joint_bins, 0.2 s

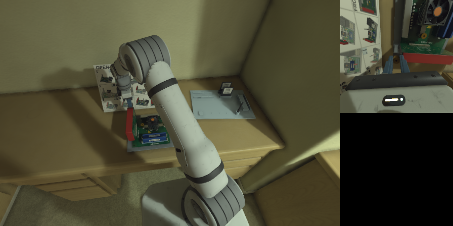R joints -24 46 83 0 51 108, 631 252 142, 0 0 -100, -100 -9 0, 18. Torso joints 514. Camera -1 136 778, 63 -12 -77, -19 -98 0

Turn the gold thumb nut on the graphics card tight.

128 128 128 128 128 214 32 128
